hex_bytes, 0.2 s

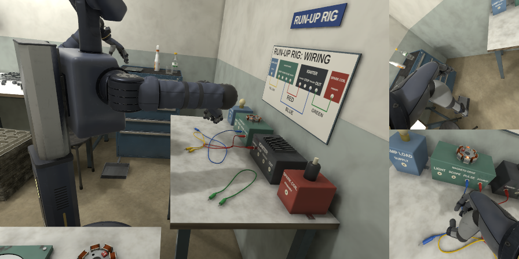R 136 412 1140, -12 93 36, 98 17 -11, 12, tips 17 28 106, 17 65 107, 7 44 74, -10 40 66, -21 39 59. L -446 176 1383, 0 100 0, -74 0 -67, 96, tips 15 12 123, 21 -106 124, 4 -106 125, -13 -107 122, -28 -104 102. Base. Camera 494, 4 38 92, 99 -11 0

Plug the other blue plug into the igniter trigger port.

8077AA82E8427CF647DFC800800800800800800800800800800800800800800800800800800800800800000800800800800800800800800800800800800800800800800800800
